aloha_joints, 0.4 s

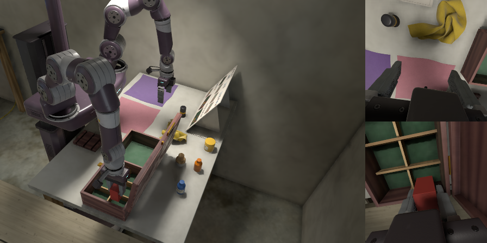R joints 19 37 25 115 2 3 -112, 348 -289 134, 1 0 -100, 100 1 1, 39. L joints 19 9 38 121 1 11 -20, 303 269 211, 1 0 -100, -1 -100 0, 94. Torso joints 830. Base. Camera 718 -823 1060, -20 73 -66, 93 35 11
[0.323, 0.157, 0.667, 2.118, 0.013, 0.192, -0.346, 1.00, 0.338, 0.643, 0.433, 2.007, 0.036, 0.049, -1.950, 0.42, 0.830, 0.000, 0.000, 0.000]

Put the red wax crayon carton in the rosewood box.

[0.323, 0.134, 0.658, 2.123, 0.010, 0.219, -0.343, 1.00, 0.337, 0.682, 0.463, 1.962, 0.052, 0.025, -1.966, 0.36, 0.823, 0.000, 0.000, 0.000]
